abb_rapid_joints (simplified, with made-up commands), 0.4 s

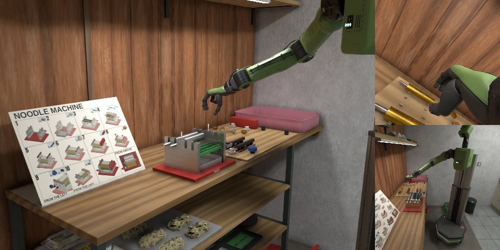R joints -21 61 86 -44 85, 400 -629 163, 16 -26 -95, 61 -73 31, 41, tips 15 19 124, 24 75 125, 6 74 125, -10 40 66. Torso joints 859. Base. Camera 815 1015 469, -18 -96 -22, -98 18 0
MoveAbsJ [-21.2,61.4,86.0,-43.7,84.7], v10, fine, tool0;
g_MoveTo 40.7;
Set_thumb [15.1,18.9,124.2];
Set_index [23.7,75.0,125.2];
Set_middle [5.9,74.4,125.0];
Set_ring [-9.9,40.1,65.8];
Set_torso [859.2];
Set_base [0.0,0.0,0.0];

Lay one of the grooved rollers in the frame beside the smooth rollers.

MoveAbsJ [-22.3,60.0,84.0,-38.6,84.0], v60, fine, tool0;
Set_thumb [15.2,18.7,124.2];
Set_middle [5.8,74.5,124.9];
Set_ring [-9.9,40.1,65.9];
Set_base [-0.2,0.0,0.0];
